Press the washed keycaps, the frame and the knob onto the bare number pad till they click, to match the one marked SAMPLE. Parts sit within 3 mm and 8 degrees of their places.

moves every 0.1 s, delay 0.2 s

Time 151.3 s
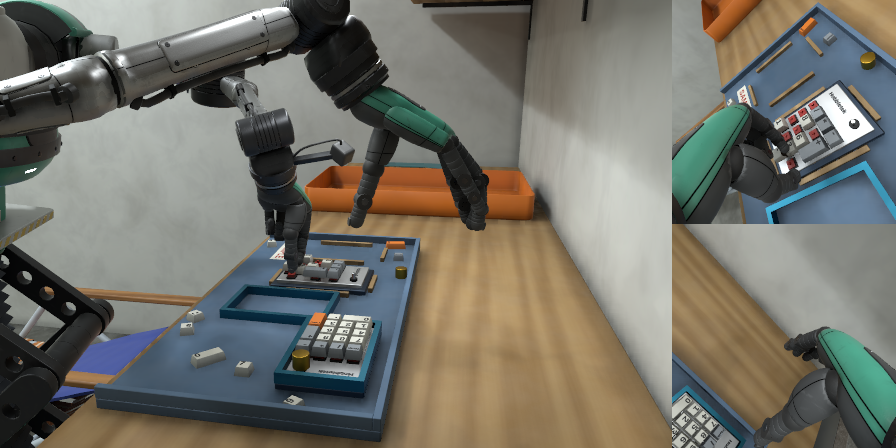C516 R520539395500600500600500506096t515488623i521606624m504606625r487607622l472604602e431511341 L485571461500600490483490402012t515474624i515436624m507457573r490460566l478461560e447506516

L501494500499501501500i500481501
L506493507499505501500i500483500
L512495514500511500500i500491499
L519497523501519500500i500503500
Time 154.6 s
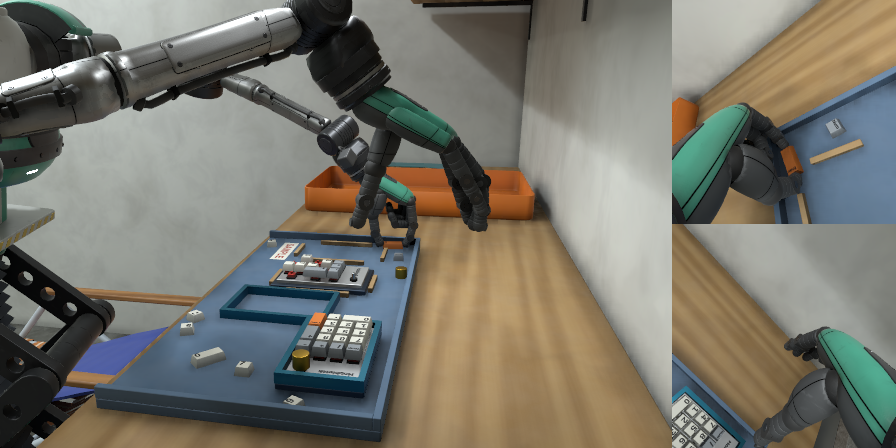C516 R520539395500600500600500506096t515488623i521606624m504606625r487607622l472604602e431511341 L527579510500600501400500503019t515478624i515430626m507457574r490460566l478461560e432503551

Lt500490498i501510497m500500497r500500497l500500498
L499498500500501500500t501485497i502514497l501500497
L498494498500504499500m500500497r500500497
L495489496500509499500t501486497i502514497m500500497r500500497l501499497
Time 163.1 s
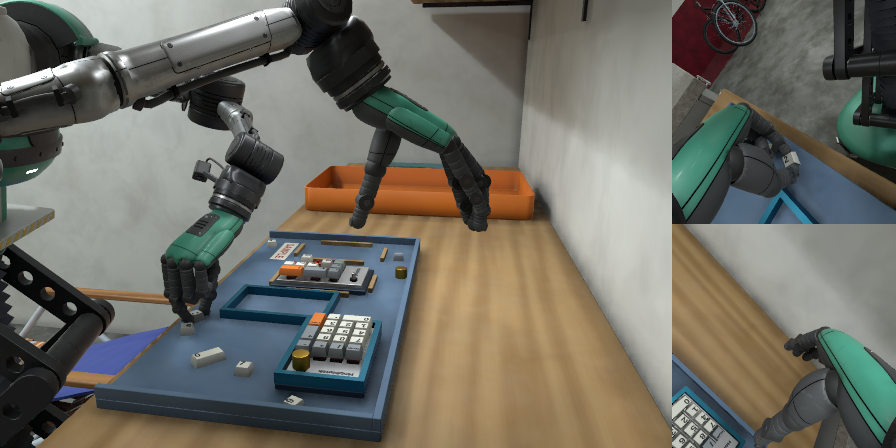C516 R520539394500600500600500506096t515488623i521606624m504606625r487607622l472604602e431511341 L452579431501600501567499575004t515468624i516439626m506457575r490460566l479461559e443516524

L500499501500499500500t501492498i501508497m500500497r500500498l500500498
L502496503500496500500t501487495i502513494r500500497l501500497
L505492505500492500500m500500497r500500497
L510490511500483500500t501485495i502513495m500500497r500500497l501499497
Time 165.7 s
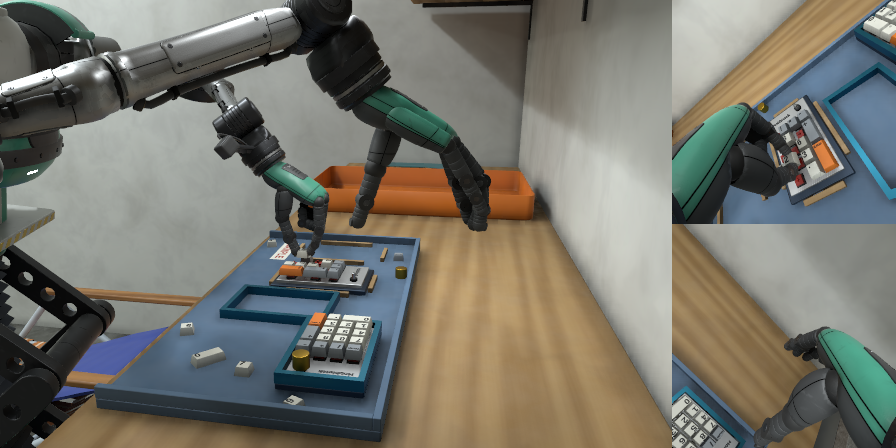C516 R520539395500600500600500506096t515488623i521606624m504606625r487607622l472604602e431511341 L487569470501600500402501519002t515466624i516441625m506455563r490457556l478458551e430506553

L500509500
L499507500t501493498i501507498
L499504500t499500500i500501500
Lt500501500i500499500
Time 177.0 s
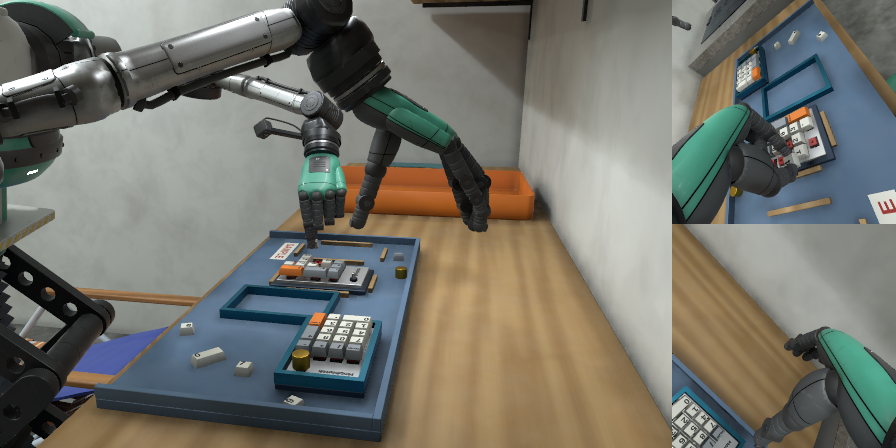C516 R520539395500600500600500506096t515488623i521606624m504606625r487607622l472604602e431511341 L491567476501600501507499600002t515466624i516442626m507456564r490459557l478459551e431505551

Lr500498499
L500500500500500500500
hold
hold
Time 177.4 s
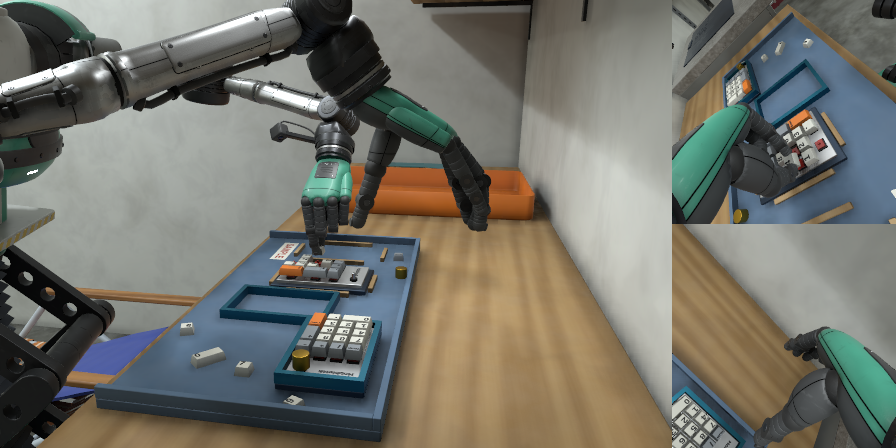C516 R520539395500600500600500506096t515488623i521606624m504606625r487607622l472604602e431511341 L492569473501600501519499598003t515466624i516442626m507455563r490458556l478458551e435507546

L500503500500497500500
L499505500500494500500
L499507500500495500500
L499508500t502489497i502511496
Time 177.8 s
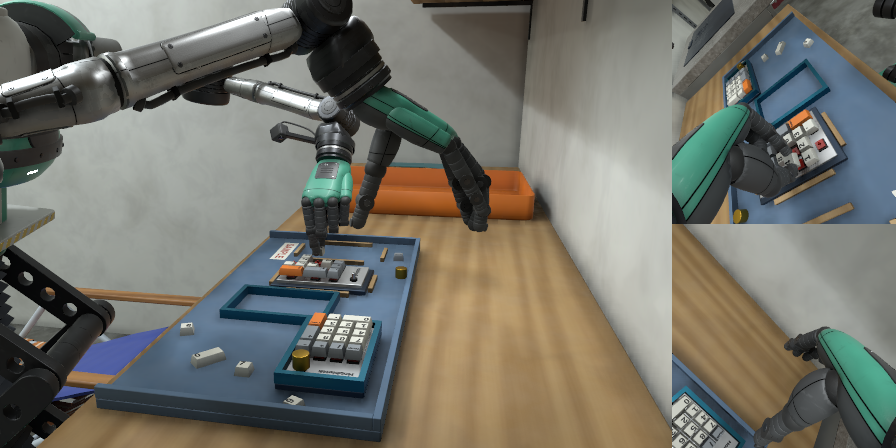C516 R520539394500600500600500506096t515488623i521606624m504606625r487607622l472604602e431511341 L492570473500600501518499598003t515466624i516442626m507455563r490457556l478458551e435507546

L500507500t501496499i501504499
Lt500501500i500499500
Lt500501500
Lt500502500i500498500
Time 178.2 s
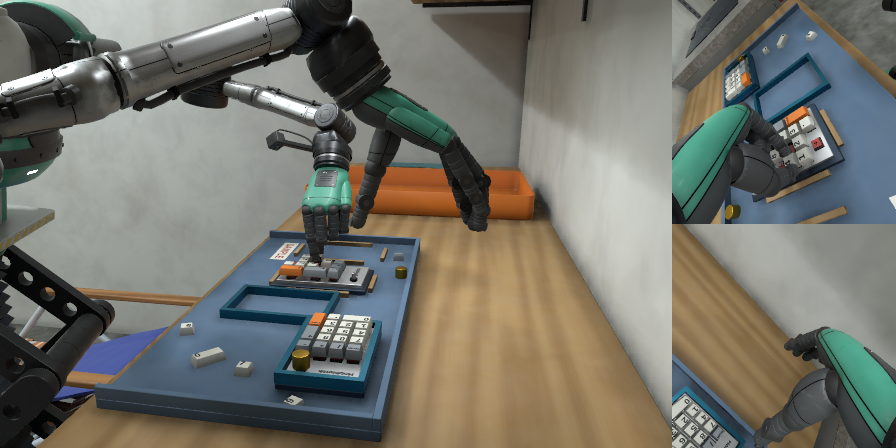C516 R520539395500600500600500506096t515488623i521606624m504606625r487607622l472604602e431511341 L492573473500600501514499599003t515467624i516442626m507455563r490457556l478458551e434509546

Lt500502500i499497500
Lt500505500i499492500m500500502r500501501l500501501
Lt500507500i499489499m500499504r500501502l500500503
Lt500504500i499489499m500501505r500502506l501502505
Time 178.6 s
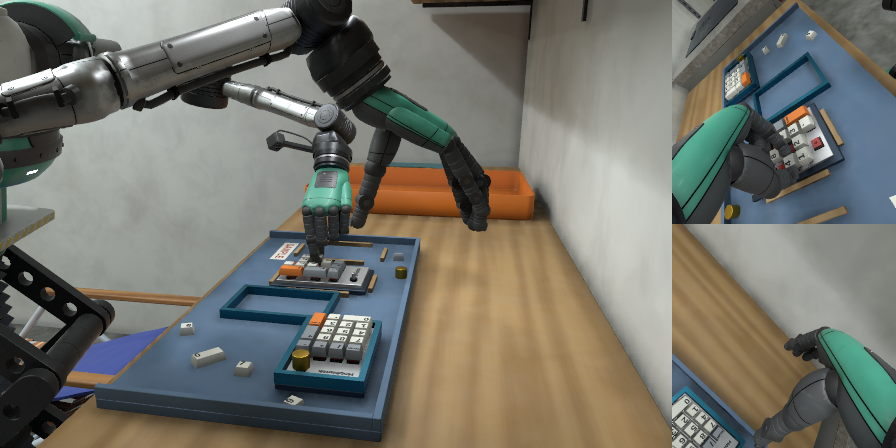C516 R520539395500600500600500506096t515488623i521606624m504606625r487607622l472604602e431511341 L492573473500600501514499599007t515470624i516440626m507455563r490457556l478458551e434509546

Li499493499m499502507r500501504l500501503
Li500498500r500501507l501502505
L499497499501500499500i500499501m500501504r500501505
L499491499503500499500r500501503
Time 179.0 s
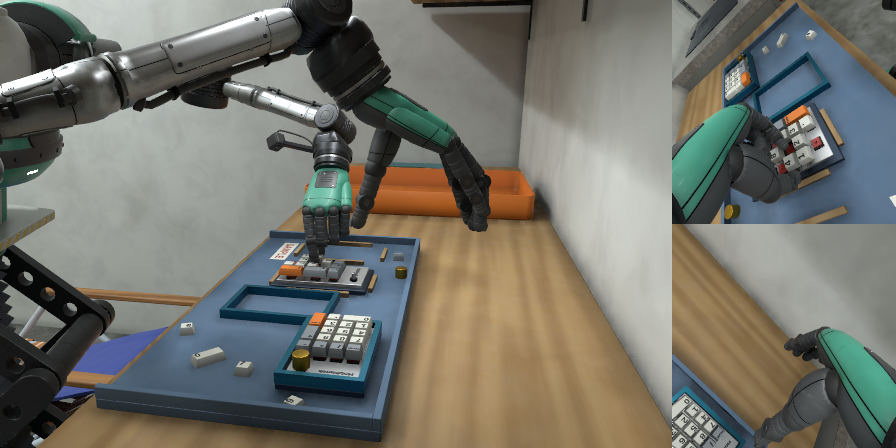C516 R520539395500600500600500506096t515488623i521606624m504606625r487607622l472604602e431511341 L492573473500600501514499599016t514475624i515431624m507456569r490459561l478460555e434509546

L501488502505500499500i499500501m500500502r500500502l500500501
L503491507507500499500i500502500l500500501e502487499
L504496511507500499500e501489499
L503500512505500499500e500494501
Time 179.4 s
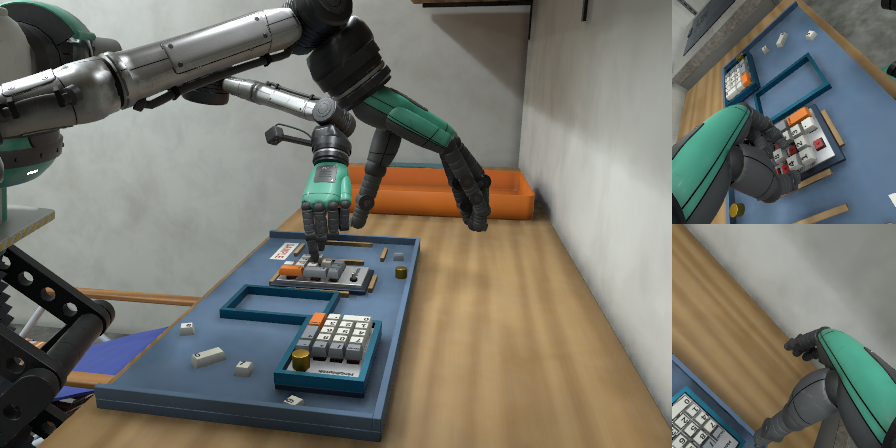C516 R520539395500600500600500506096t515488623i521606624m504606625r487607622l472604602e431511341 L492570473501600505514495599016t514475624i515430625m507457573r490460565l479461559e435506546

L502503509503500500500
L500508504i500501500
L500510500
L500512500
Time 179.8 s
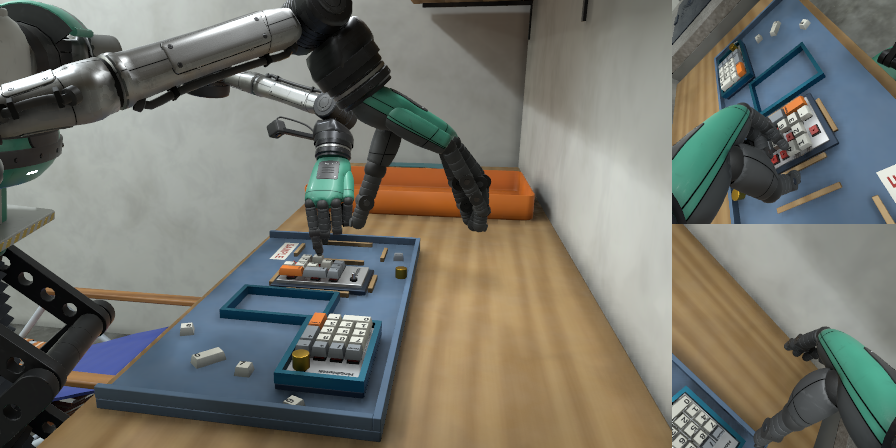C516 R520539395500600500600500506096t515488623i521606624m504606625r487607622l472604602e431512341 L494570478502599512513487598015t514475624i515431625m506457574r490459566l479461560e435504546

L500512502
L500512503
hold
Li499496502
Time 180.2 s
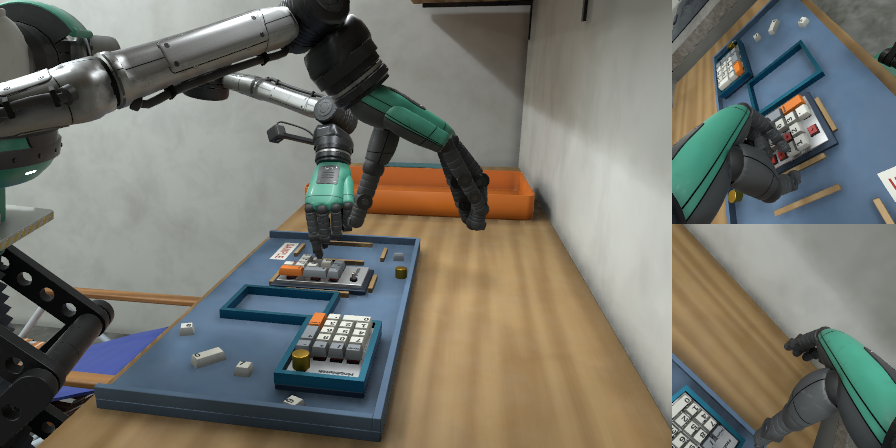C516 R520539394500600500600500505096t515488623i521606624m504606625r487607622l472604602e431511341 L494571477503599512514488598014t514475624i516435624m506457574r490459566l479461560e435505546

Li498495502
L500506504i498494502
L500497504i498493502
L504493505501498500500i499493502
L511493505499496500500
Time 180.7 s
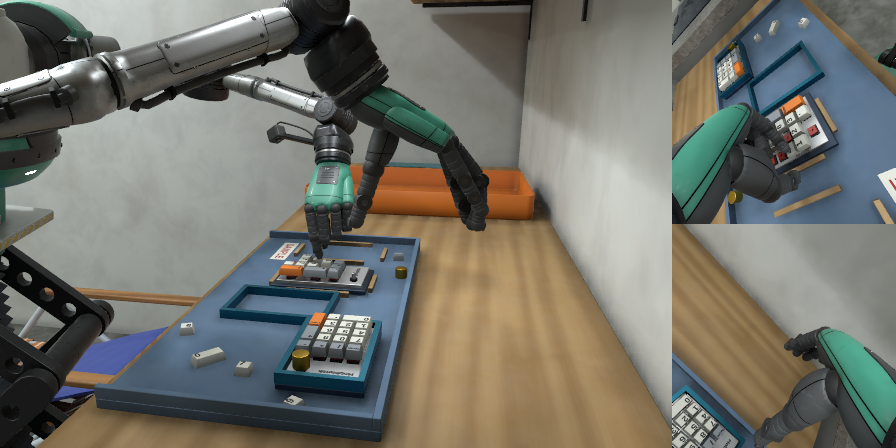C516 R520539394500600500600500506096t515488623i521606624m504606625r487607622l472604602e431512341 L493571477502599511514488598014t514475624i515435625m506457574r490459566l479461560e435505546

L522495509498492500500
L534498514497488500500i500501499e505501491
L543501520496484500500i501503499e507503488
L548503522495483499500i501503499e509507484
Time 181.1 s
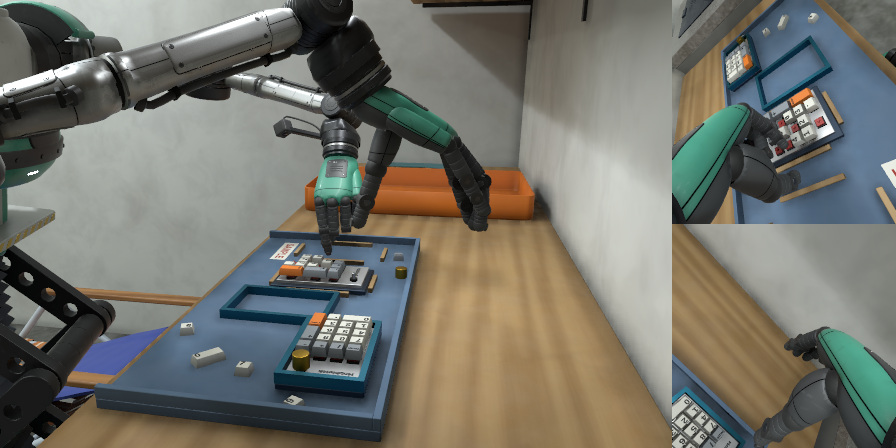C516 R520539395500600500600500506096t515488623i521606624m504606625r487607622l472604602e431511341 L498569480501599511508489599017t514475624i514428627m506457574r490459566l479461560e436505546

L546506521495483499500
L542507518496485499500
L532508514498488498500
L520508509499492498500
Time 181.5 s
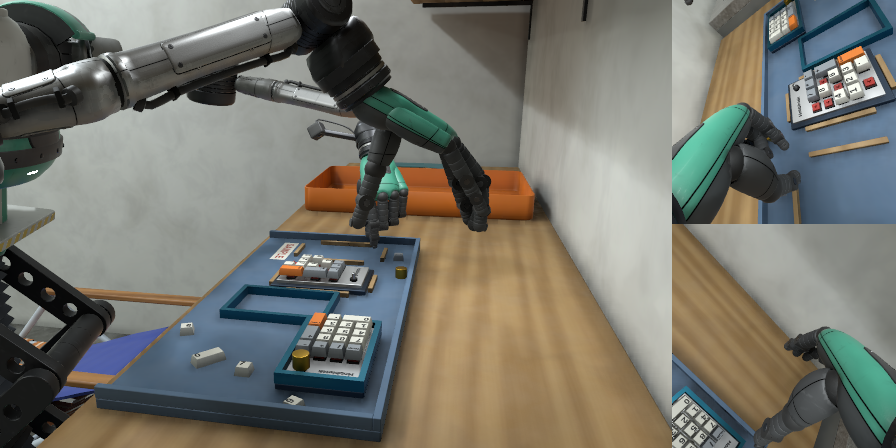C516 R520539395500600500600500506096t515488623i521606624m504606625r487607622l472604602e431511341 L517570488499600503484497599015t514475624i515432626m506457574r490459566l479461560e439508539

L510506505499496499500
hold
L501501500
hold
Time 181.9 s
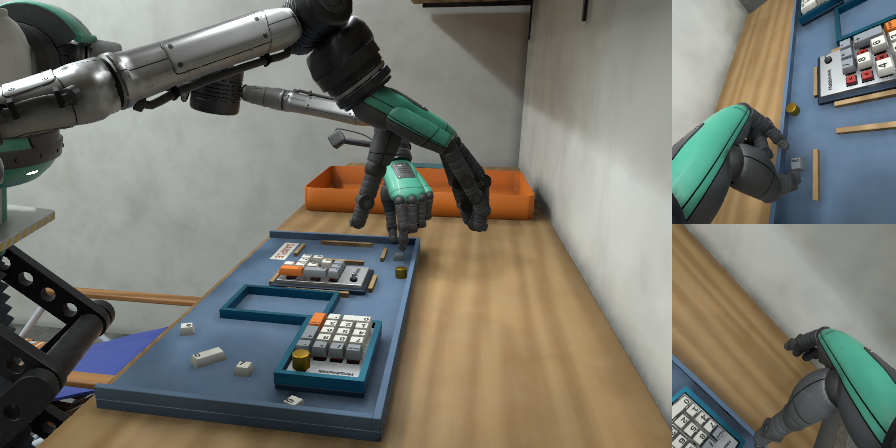C516 R520539394500600500600500506096t515488623i521606624m504606625r487607622l472604602e431511341 L527573493500600500472500596015t514475624i515432626m506457574r490459566l479461560e442511531

hold
L499504500
L499508500
L500510500
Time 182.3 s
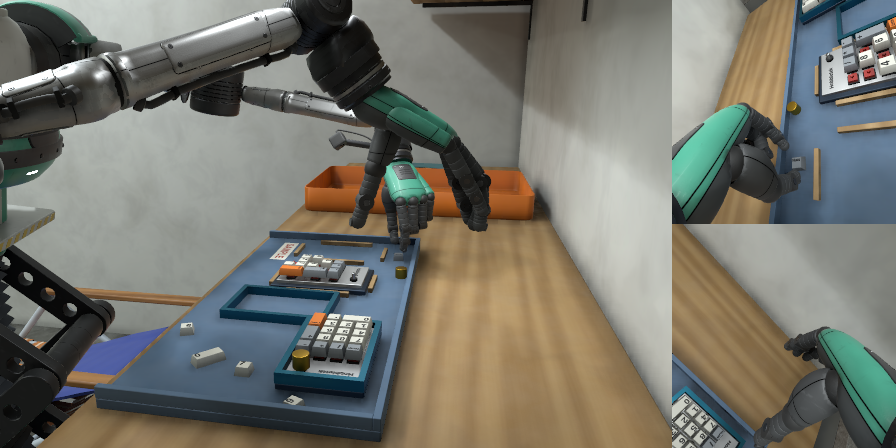C516 R520539395500600500600500506096t515488623i521606624m504606625r487607622l472604602e431511341 L527573493500600500471500596015t514475624i515432626m506457574r490459566l479461560e443511531

L500509500t501498500i500503500
L500507500t501495500i500505500
L500504500i500505500
Lt500496500i500506500
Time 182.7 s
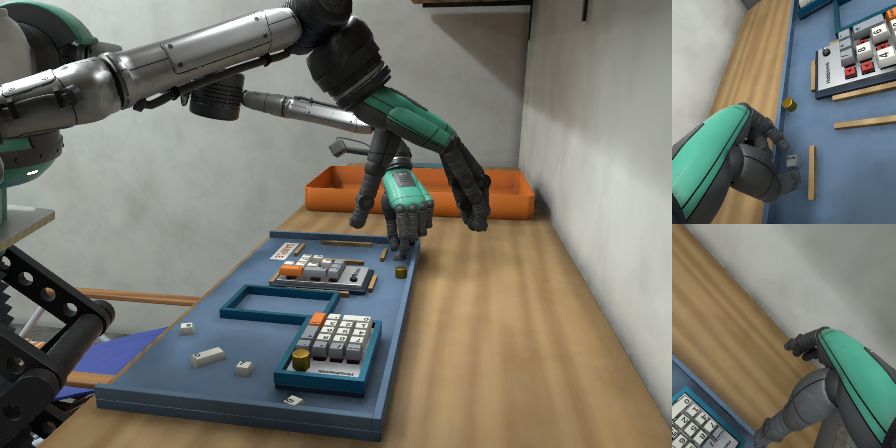C516 R520539395500600500600500506096t515488623i521606624m504606625r487607622l472604602e431511341 L527577493500600500472500596015t515474624i516432626m506457574r490459566l479461560e443513529

Lt500496500i500506500
Li500506500
Lt500496500i501507500
Lt500497499i501505498
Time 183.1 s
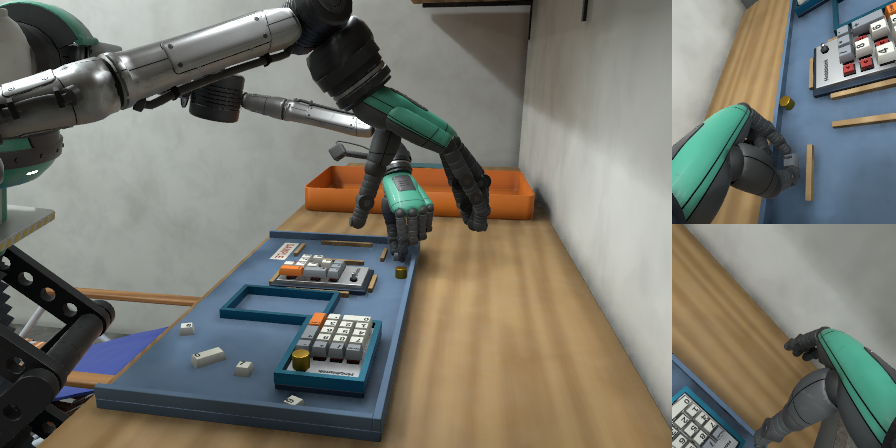C516 R520539395500600500600500506096t515488623i521606624m504606625r487607622l472604602e431511341 L527578493500600500472500596006t515469624i516439626m506457574r490459566l479461560e443514529

Lt501491497i502510496m500500498r500500497l500499498
Lt501486495i502514494m500500497l501500497
Lt501485495i502513495m500500497l501500497
Li502513495m500500497r499500497l501499498
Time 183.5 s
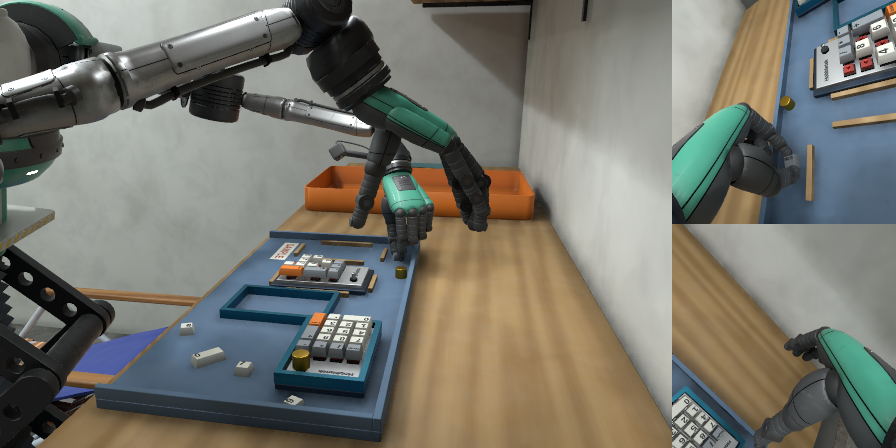C516 R520539394500600500600500506096t515488623i521606624m504606625r487607622l472604602e431511341 L527578493500600500472500596004t515468624i516442626m506457573r490459566l479461559e443514529

L498496499500498500500m500500497l500500498
L496492497500495499500i502514495m500500497r500500497l500500498
L490489492501488499500e489485531
L484488487501481500500m500500497r500499497l500499498e486480536
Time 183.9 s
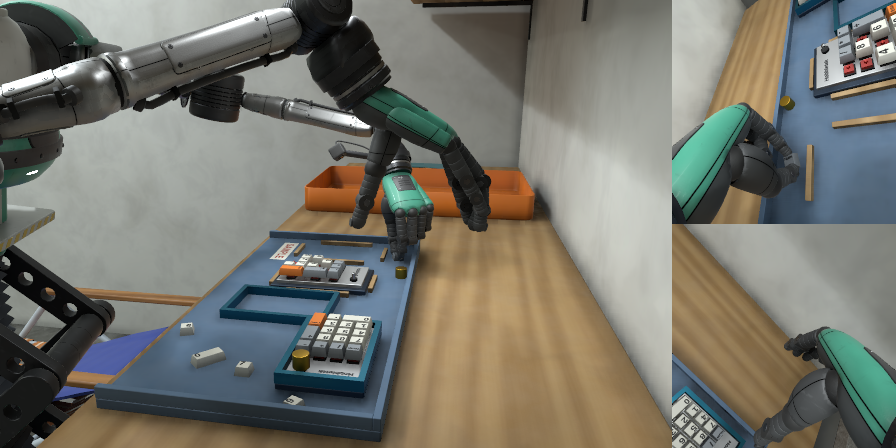C516 R520539394500600500600500506096t515488623i521606624m504606625r487607622l472604602e431511341 L527578492500600500470500596002t516467624i516442625m506456570r490459562l479460556e442514530

L479487483500476500500e486473533
L477489481499473500500m500500497r500499497l500499498e488467525
L477489480498473500500e492462514
L477492481498475501500m500499497r500499498l500499498e495464505
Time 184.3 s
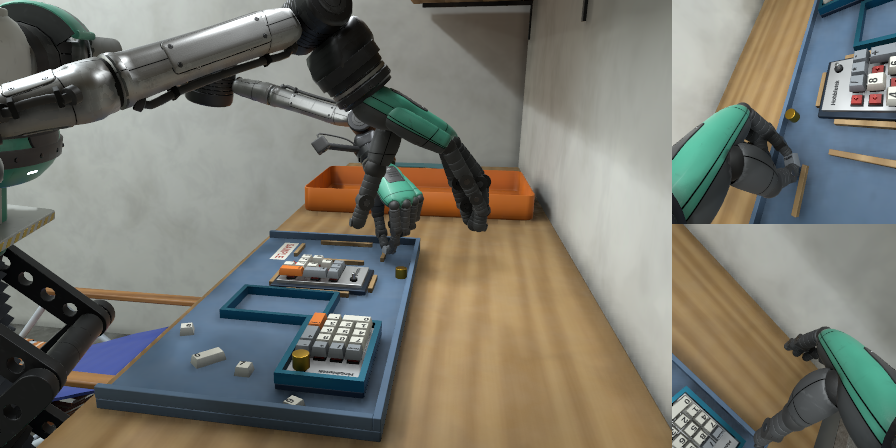C516 R520539395500600500600500506096t515488623i521606624m504606625r487607622l472604602e431511341 L521573488501600502447499585002t516467624i516442625m506456566r490459559l478460553e437505543

L478493482499476501500e497474501
L478495482500476501500e498486500
L477496481500473501500e501493497
L478495481500471500500
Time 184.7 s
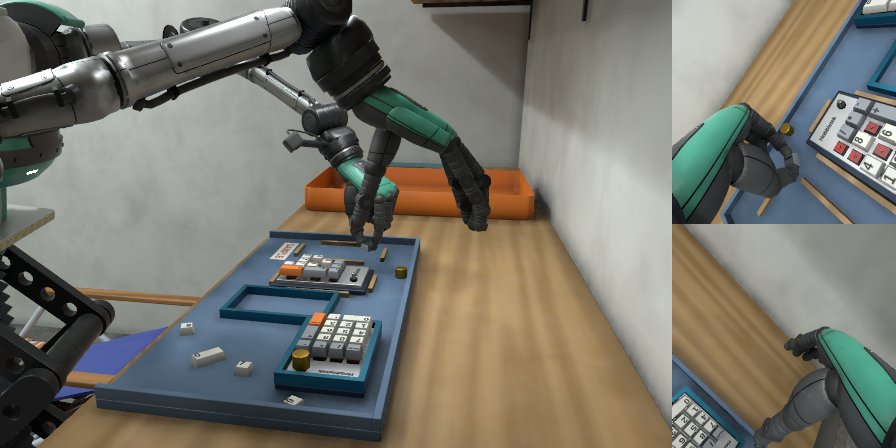C516 R520539394500600500600500506096t515488623i521606624m504606625r487607622l472604602e431511341 L512570480501600501420500559003t516467624i516442625m506455563r490458556l478459551e434491547

L482498484500477500500
L489500490500484500500
L495502495500492500500
hold
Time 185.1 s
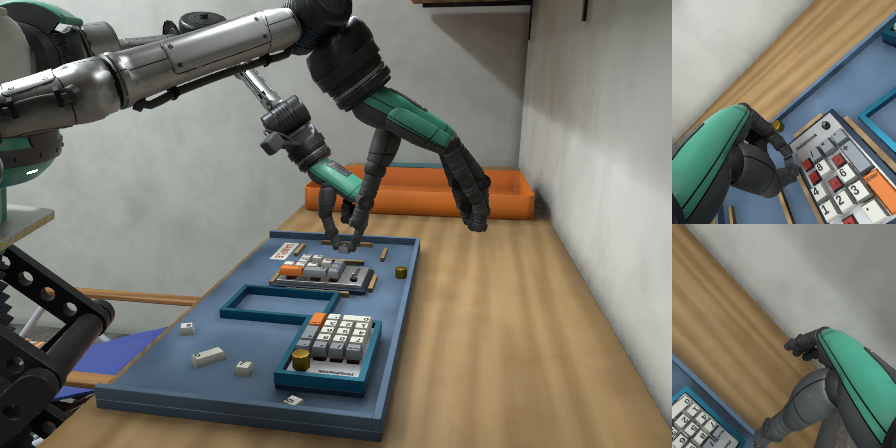C516 R520539395500600500600500506096t515488623i521606624m504606625r487607622l472604602e431511341 L503569473501600501403501526003t516467624i516442625m506455563r490458556l478458551e435489545

hold
hold
L500501500500491500500
L500502501500483500500
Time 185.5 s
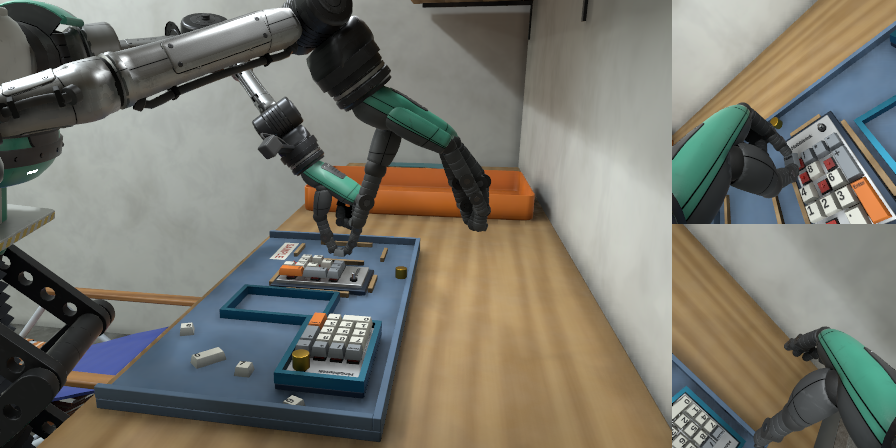C516 R520539395500600500600500506096t515488623i521606624m504606625r487607622l472604602e431511341 L502569471501600501402501519003t516467624i516442625m506455563r490458556l478458551e436490544

L500503501500487500500
L500504500
L500506500
L500507500t500490497i502511496r500499500e502501497
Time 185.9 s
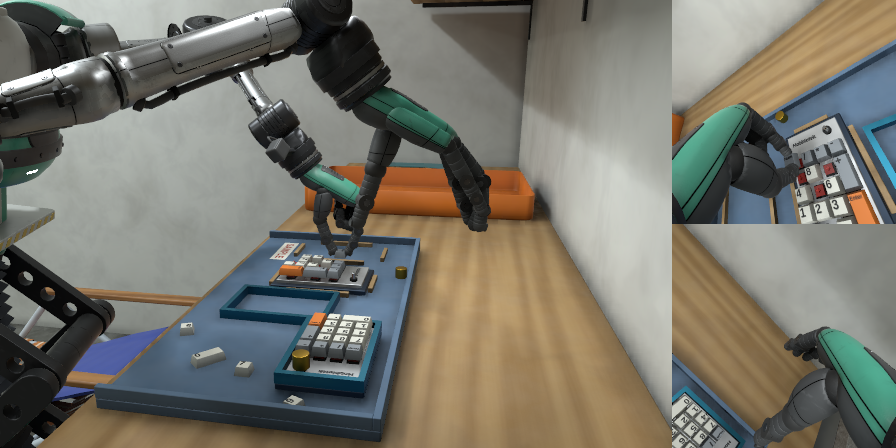C516 R520539394500600500600500506096t515488623i521606624m504606625r487607622l472604602e431511341 L502570472501600501400501503003t516467624i516442625m506455563r490458556l478458551e437491542

L500506500t500497499i501504499e502498496
L500503500t500501500i500499500r500501500e501500498
Lt500501500i500499500r500501500
Lt500501500i499498500
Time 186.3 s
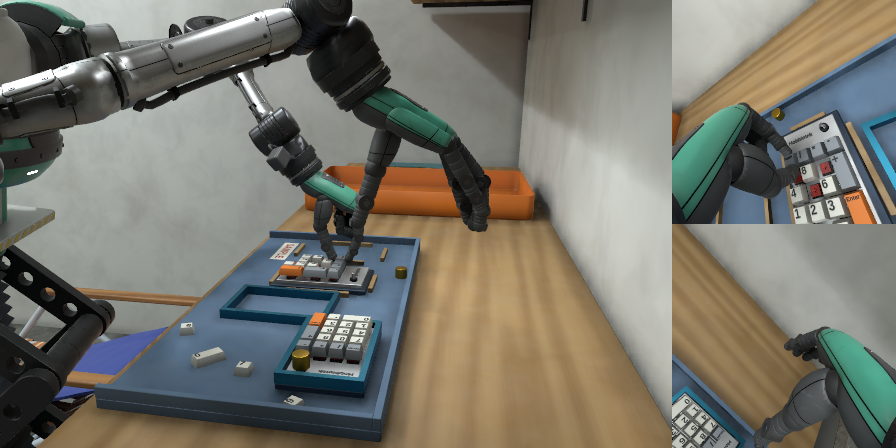C516 R520539395500600500600500506096t515488623i521606624m504606625r487607622l472604602e431511341 L502573472501600501400501503004t516468624i516442626m506455563r490457556l478458551e438492541

Lt500502500i499498500
Lt500506500i499493499m500500502r500500501l500501501
Lt500509500i500492499r500502503
Lt499509501i500494500m500501507r500501506l501502505
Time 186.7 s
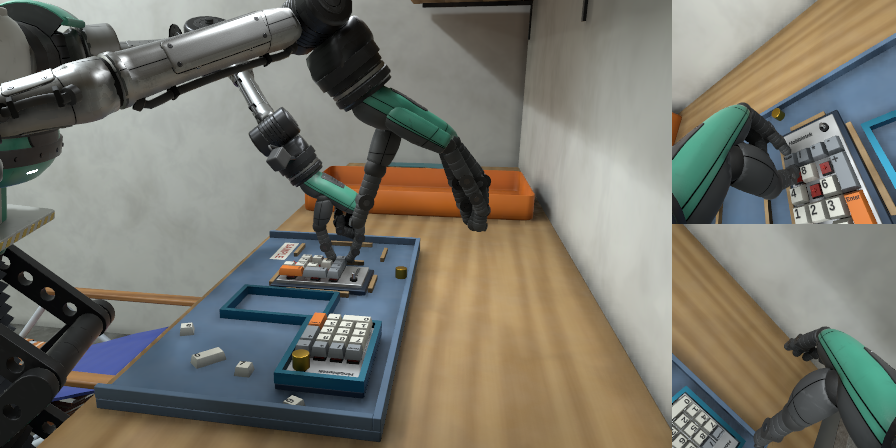C516 R520539395500600500600500506096t515488623i521606624m504606625r487607622l472604602e431511341 L502573472501600501400501503007t516469624i515439626m506455563r490458556l478458551e438492541

Lt499507500m500501504l501501504
L500498500500500501500t500501500m500501507r500500503
L500492500500500503500m500500505r500500502l500500503
L499488500500500504500m500500505r500500502
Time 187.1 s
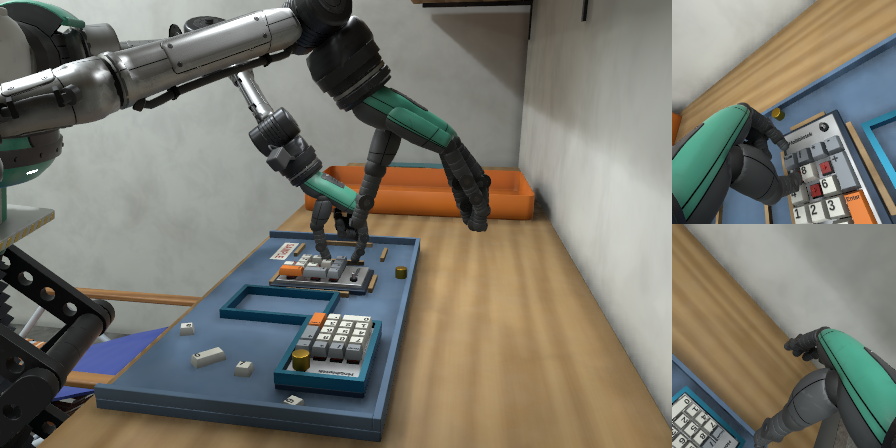C516 R520539395500600500600500506096t515488623i521606624m504606625r487607622l472604602e431511341 L502573472501600501400501503018t515477624i515432625m507456569r490459562l479460555e438492541

L494489501500500506500t500497500l500500503
L488494502501500507500r500500502
L487498502501500506500
L490502502500500504500r500500502
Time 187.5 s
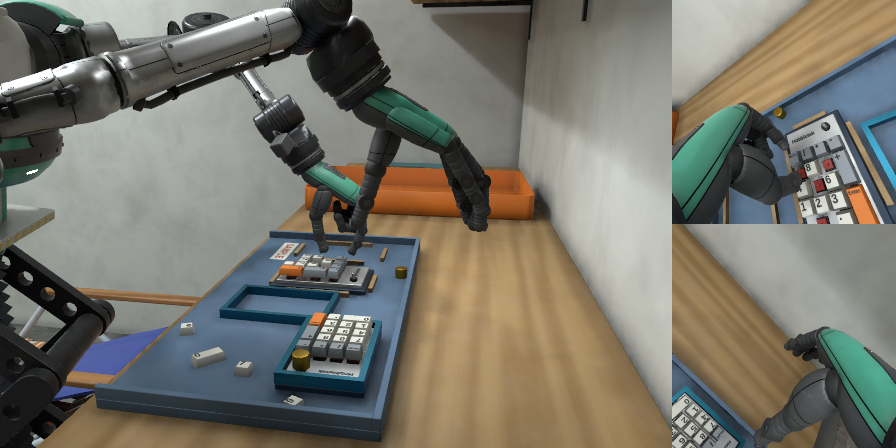C516 R520539395500600500600500506096t515488623i521606624m504606625r487607622l472604602e431511341 L500569472494600501400494503017t515476624i515432626m507457574r490459564l478461558e438490541

L495507501
L498510500
L500511500
L499512500
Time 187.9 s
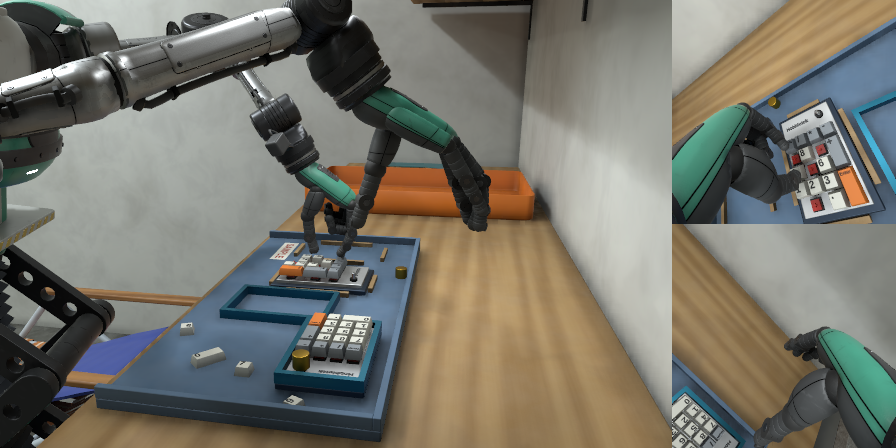C516 R520539395500600500600500506096t515488623i521606624m504606625r487607622l472604602e431511341 L497571472489599501401489503015t515475624i515432625m507457574r491460566l478460559e437490543

L498512500
Li499497501
hold
Li499495501
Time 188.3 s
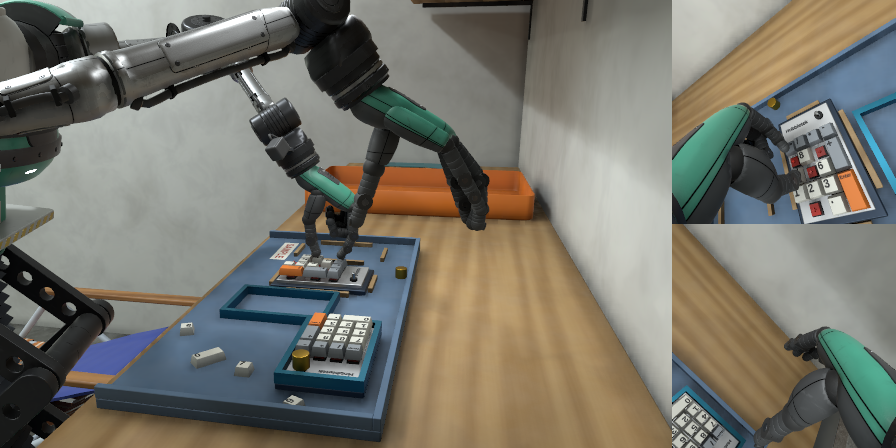C516 R520539395500600500600500506096t515488623i521606624m504606625r487607622l472604602e431511341 L498572472491600501400491503014t515475624i515435624m507457574r491460566l478460559e437491542

L497507501i500496501
L497500501t500496499i500501500m500500499r500500499e500495499
L497493499t500491498i501507499m500500497r500500497l500500498
L497491492t501487497i502513497l501500497
L494492483500501500500t501489497i502511497m500500497r499500497
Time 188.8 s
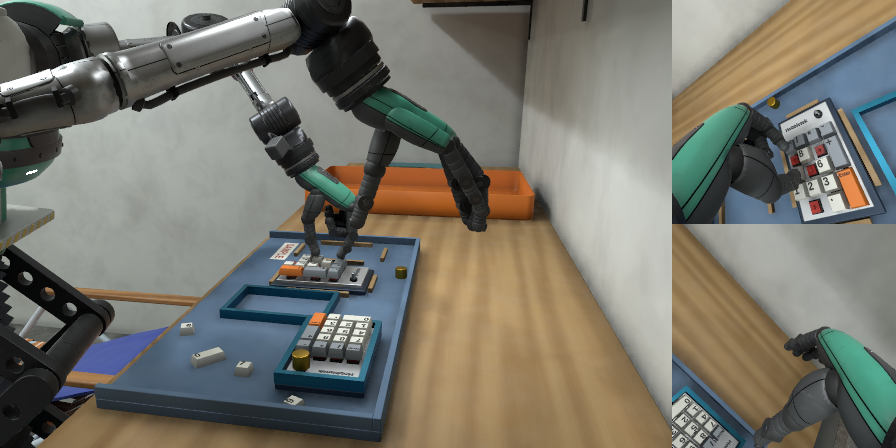C516 R520539394500600500600500506096t515488623i521606624m504606625r487607622l472604602e431511341 L497571472490599501401490503012t515473624i515434625m507457574r491460566l478460559e437490542

L490495470500502499500t499506502i499493502m500500502r499500502l500500502
L487496458500503498500r500500502l500500502e513497472
L485497452500503498500t499510503r500500502
L484499451500503498500m499500501r500500501l500500501
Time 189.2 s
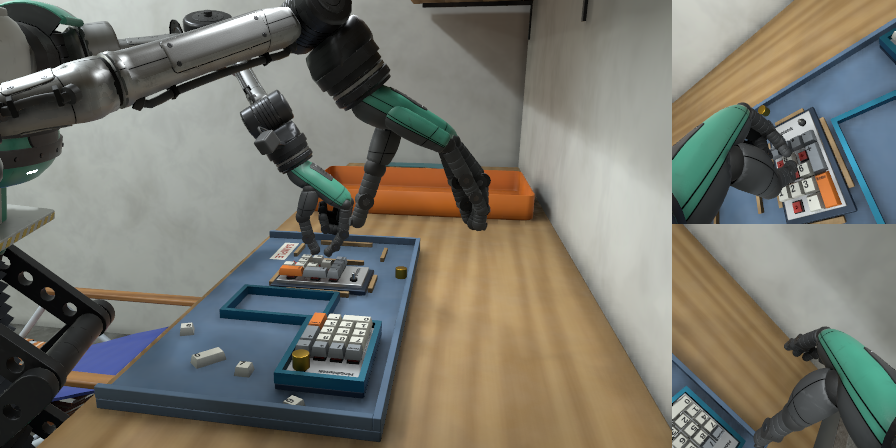C516 R520539395500600500600500505096t515488623i521606624m504606625r487607622l472604602e431511341 L494568463490600501401490505003t515467623i516440624m507457572r490460564l479461558e439489538

L483501450500503498500
L483501450500504498500e510503460
L484502450499504497500e508503458
L484502450499503497500e505503460
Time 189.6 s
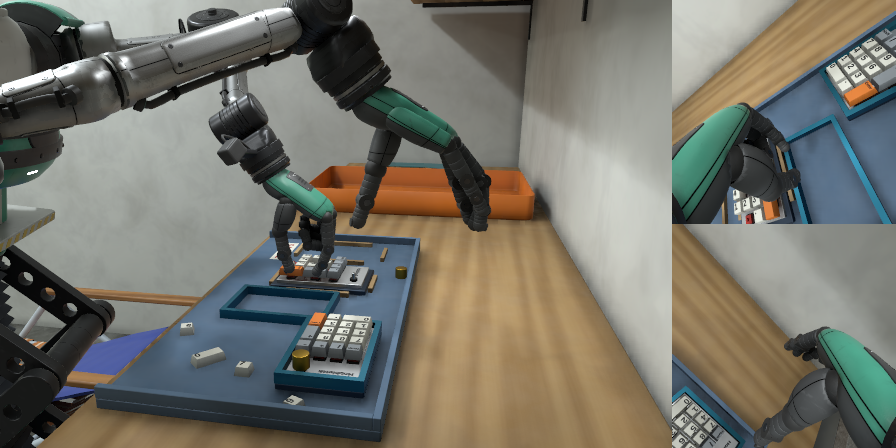C516 R520539395500600500600500506096t515488623i521606624m504606625r487607622l472604602e431511341 L488568442493600502401493509013t515473625i515434625m506457574r490460566l478461559e445490524

L483503450499503498500e503507459
L484503450499503498500e501513459
L484505451499504497500e499526462
L485505453500504497500e497535466
